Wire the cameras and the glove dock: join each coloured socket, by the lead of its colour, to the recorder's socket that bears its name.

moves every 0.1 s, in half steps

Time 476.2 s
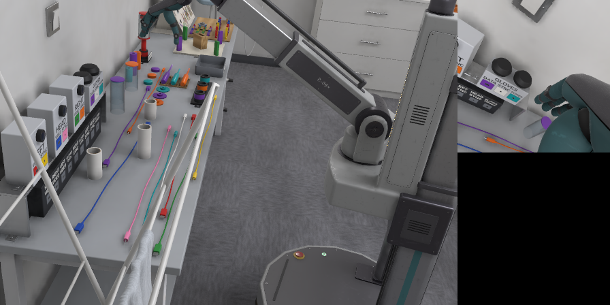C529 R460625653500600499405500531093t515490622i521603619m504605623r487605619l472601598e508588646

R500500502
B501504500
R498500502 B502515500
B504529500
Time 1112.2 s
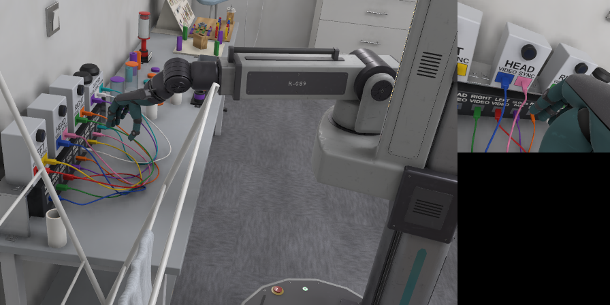C529 R444663565476596488421488560062t515508622i521585623m504586623r488585620l472587605e505618563

R487500435486532513500t500501500i500499500m500499500l500504499
R485498436486532513500t500501500i500501500l500499500
R485498436488532512500m500501500
R485500436488532512500
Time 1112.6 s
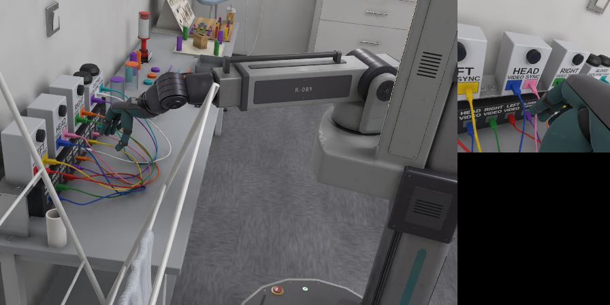C529 R441663550464592486439487578060t515510622i521585623m504585623r488585620l472587605e503620548

R485500436488532512500
R485498436486532513500
R485498434486532513500
R485500434488532512500
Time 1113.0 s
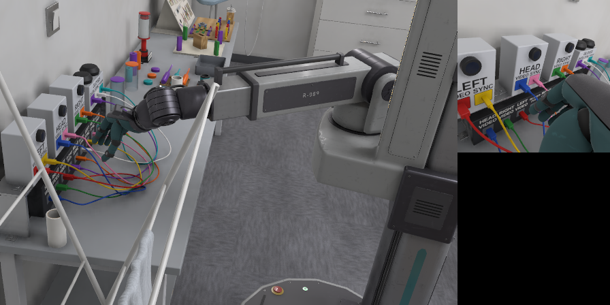C529 R438662536452587488460490591060t515510622i521585623m504585623r488585620l473586605e499622531

R485500434488532512500
R485500434488532512500
R483502436488530510500
R475518437488528510500
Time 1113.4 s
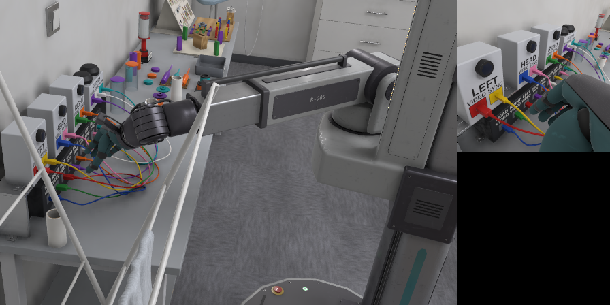C529 R434663521443582493483496598060t515510622i521585623m504585623r488585620l473586605e493623513

R466536443489526510500
R459554460493518507500
R458568479496508503500
R456574489
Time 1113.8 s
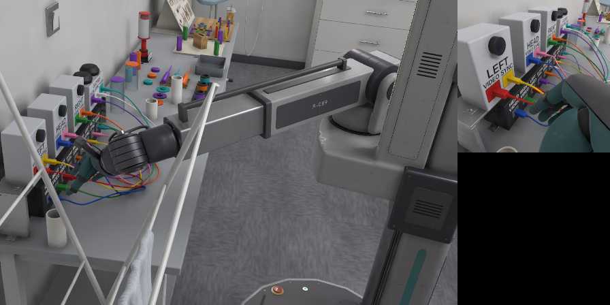C529 R425675513438579497495499600060t515510622i521585623m504585623r488585620l473586605e483633501

R459574495
R465562496
R473546498
R486524500
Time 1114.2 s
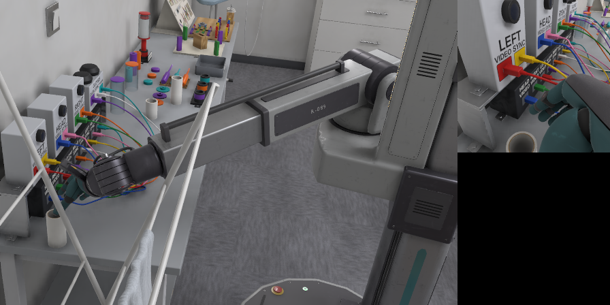C529 R418687512438579497494500600060t515510622i521585623m504585623r488585620l473586605e475645500

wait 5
R498498502
hold
hold
hold
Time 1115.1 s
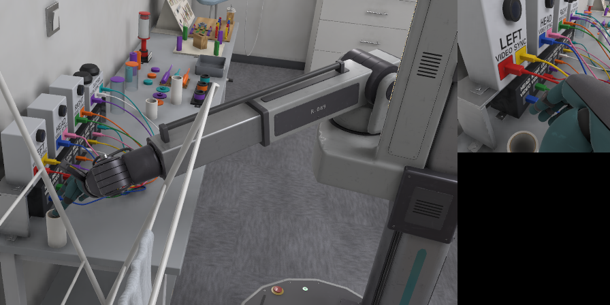C529 R418687512439579497494500600060t515510622i521585623m504585623r488585620l473586605e475645500

R494514503
R490528504
R488534504
R488534504
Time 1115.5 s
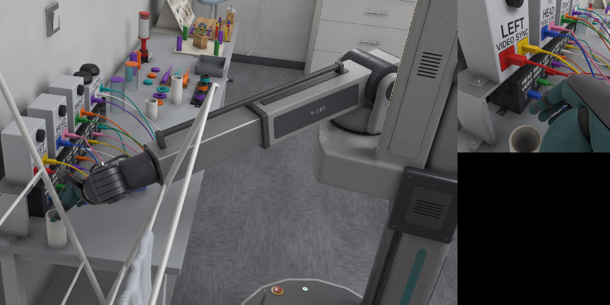C529 R417693513439579497494500600060t515510622i521585623m504585623r488585620l473586605e473649500

R490530504498498500500
R492528503
R493528505
R492524503
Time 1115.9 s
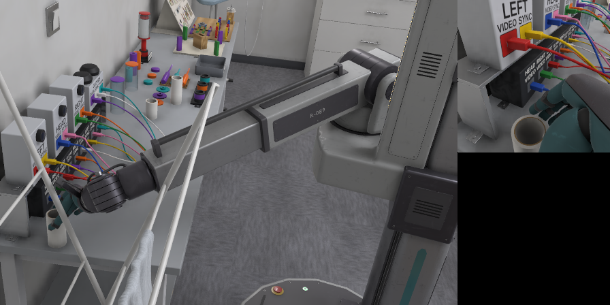C529 R415699513438579496493500600060t515510622i521585623m504585623r488585620l473586605e472655500

R494514503
R498504502
hold
hold
Rt500502500i500502500m500498500r500499500l500506499
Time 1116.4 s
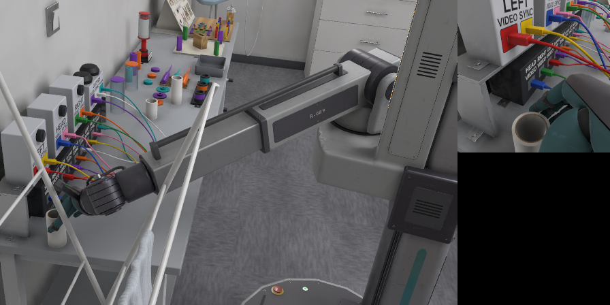C529 R415700513438579496493500600060t515510622i521585623m504585623r488585620l472586605e471657500

Rt500505500i500499500m500495500r500496500l500503500
hold
Rm500495500r500496500l500498501
Ri500498500m500495500r500495500l500496501
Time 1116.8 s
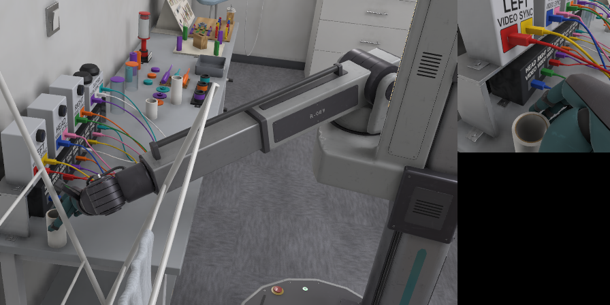C529 R415700513438579496493500600052t516515622i521584623m504579623r488581620l472588604e471657500

Rm500495500r500495500l500496501
Rm500495500r500495500l500497501
Rt499501500i500499500m500495500r500495500l500500501
Rt499502500i500499500m500495500r500494500
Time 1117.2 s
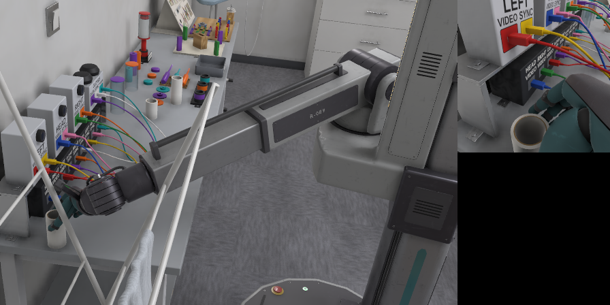C529 R415700513438579496493500600048t515516622i521582623m504574623r488575620l472585605e471657500

Rt500503500i500499500m500495500r500494500l500497501
Rt500498500i500499500m500499500r500494500l500496501
Rr500494500l500496501
Ri500499500m500501500r500494500l500496501
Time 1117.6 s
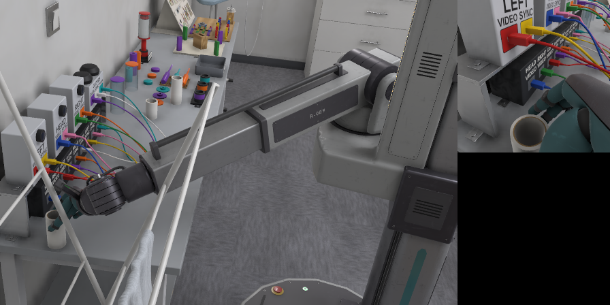C529 R415700513438579496493500600048t515514622i521581623m504572623r488567620l472582606e471657500

Rt500502500i500504500m500499500r500499500l500496501
Rt500507499i500501500m500497499r500507500l500494501
Rt501512498i500498500m500496499
Rt501514498i500495500m500495499
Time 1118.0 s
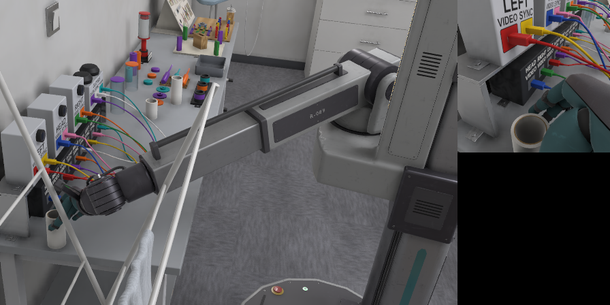C529 R415700513438579496493500600045t515517622i521582623m504572623r488571620l472576607e471657500

Rt500511498
Ri500496500m500491498r500499500l500498500
Rm501489497r500498500l500497500
hold
R500498502t499511498i500495499m501486497r500497500l500497500
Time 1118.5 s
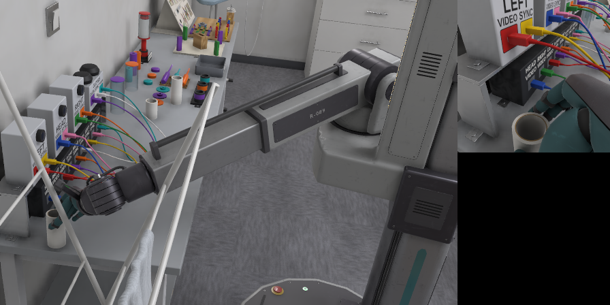C529 R415700513438579496493500600039t516521622i521577623m504572624r488571620l472572608e471657500

R506482501t499512498m500487497r500496500l500496500
R516466501
R525454502500502500500
R531448505
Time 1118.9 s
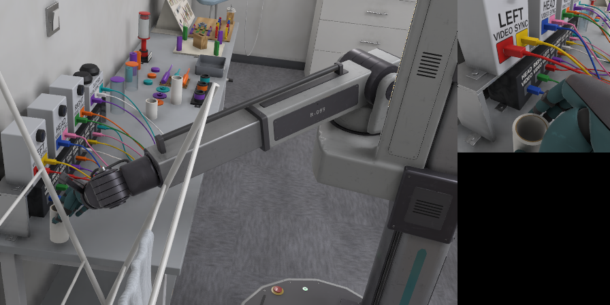C529 R418694513438579496494500600037t516521622i521573623m503571624r488567620l472569608e474651500

R543446513502504500500
R555446525502506500500
R567452539504510499500
R575454548506512499500
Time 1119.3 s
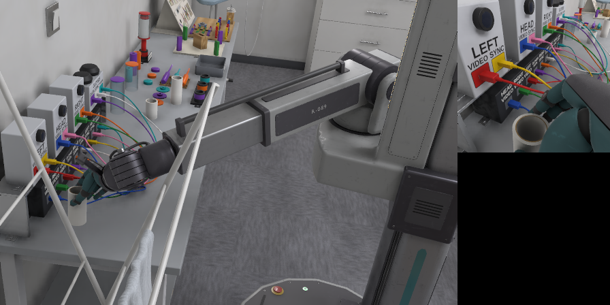C529 R430683518439579500498499600036t516521622i521573623m503571624r488567620l472569608e485642504

R576458556506512499500
R570462565504512499500
R556468580504512499500
R542474592504510499500
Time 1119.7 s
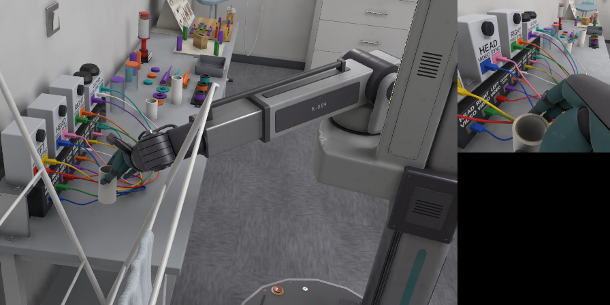C529 R445675531439579508506495600036t516521622i521573623m503571624r488567620l472569608e497635513

R523482602
R508490606
R498496608t498512497m501487496
R494496609
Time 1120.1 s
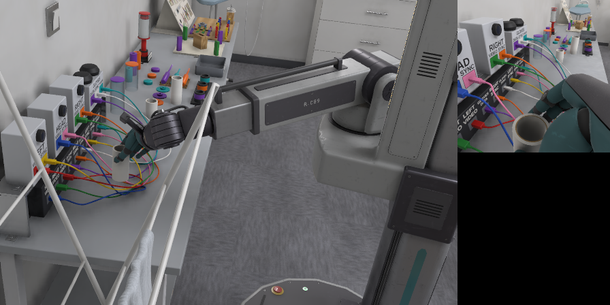C529 R448672551439579509508494599036t516521622i521573623m503571624r488567620l472569608e501633531

R494498609
R491500605m501488496
R484506596
R473514584
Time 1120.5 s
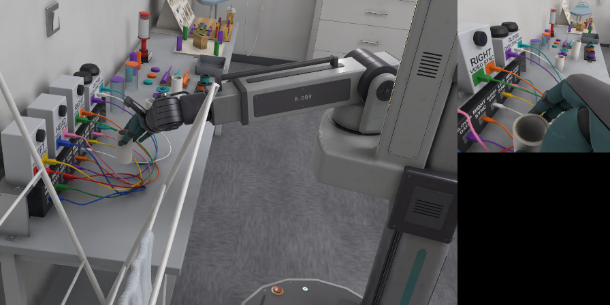C529 R446672575440579509508494600036t515521622i521573622m504571624r488567620l472569608e501633549

R466522562
R459526545
R455532534
R454534526
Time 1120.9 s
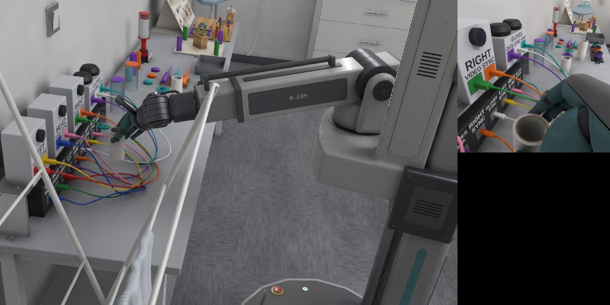C529 R439677585440579510508494599036t515521622i521573622m504571624r488567620l472569608e493637557

R453534520
R452534518
R456532517
R466526516
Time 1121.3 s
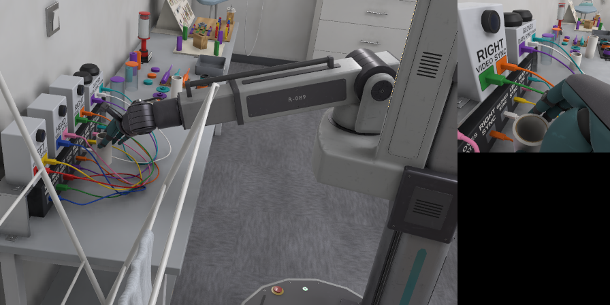C529 R429684589439579510509494599036t515521622i521573622m504571624r488567620l472569608e483644560

R479516510
hold
hold
hold
